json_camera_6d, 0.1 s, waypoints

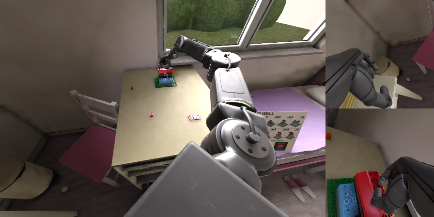R 10 -275 745, -10 65 76, -80 -50 32, 2, tips 14 28 90, 16 47 92, 5 38 53, -8 36 47, -19 35 43. L -585 227 205, 1 67 74, 77 47 -43, 22, tips 14 -16 90, 13 -63 92, 5 -37 63, -8 -34 55, -18 -33 50. Base. Head -45 48. Camera 1293, 0 -67 -74
{"right": {"position": [0.010, -0.275, 0.745], "rotation": [-0.586, 0.574, -0.571, -0.803, -0.503, 0.319], "gripper": 0.002, "thumb": [0.014, 0.028, 0.090], "index": [0.016, 0.047, 0.092], "middle": [0.005, 0.038, 0.053], "ring": [-0.008, 0.036, 0.047], "little": [-0.019, 0.035, 0.043]}, "left": {"position": [-0.585, 0.227, 0.205], "rotation": [0.633, -0.576, 0.518, 0.774, 0.465, -0.429], "gripper": 0.022, "thumb": [0.014, -0.016, 0.090], "index": [0.013, -0.063, 0.092], "middle": [0.005, -0.037, 0.063], "ring": [-0.008, -0.034, 0.055], "little": [-0.018, -0.033, 0.050]}, "base": [0.000, 0.000, 0.000], "head": [-0.788, 0.830]}

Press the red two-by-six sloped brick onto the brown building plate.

{"right": {"position": [0.019, -0.281, 0.746], "rotation": [-0.681, 0.525, -0.510, -0.727, -0.570, 0.383], "gripper": 0.011, "thumb": [0.014, 0.020, 0.090], "index": [0.014, 0.057, 0.091], "middle": [0.005, 0.037, 0.057], "ring": [-0.008, 0.035, 0.051], "little": [-0.019, 0.035, 0.045]}, "left": {"position": [-0.586, 0.228, 0.206], "rotation": [0.633, -0.576, 0.517, 0.774, 0.465, -0.429], "gripper": 0.022, "thumb": [0.014, -0.015, 0.090], "index": [0.013, -0.063, 0.092], "middle": [0.006, -0.037, 0.062], "ring": [-0.008, -0.034, 0.055], "little": [-0.018, -0.033, 0.049]}, "base": [0.000, 0.000, 0.001], "head": [-0.775, 0.829]}
